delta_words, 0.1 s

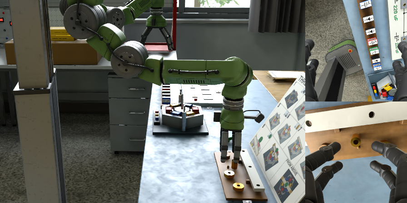R 233 517 1006, 0 100 1, -14 0 -99, 47, tips 19 -31 147, 18 32 147, -18 32 147, -18 -32 147. L 17 333 1772, 0 100 0, 95 0 -32, 126, tips 18 74 147, 18 -74 147, -18 -74 147, -18 74 147. Base. Camera 574, 0 33 94, 100 0 0

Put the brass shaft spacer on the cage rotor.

R right 2 down 17 tipaway 0 close 8t500506498i500491497m500491497r500509497 L right 0 B500500500
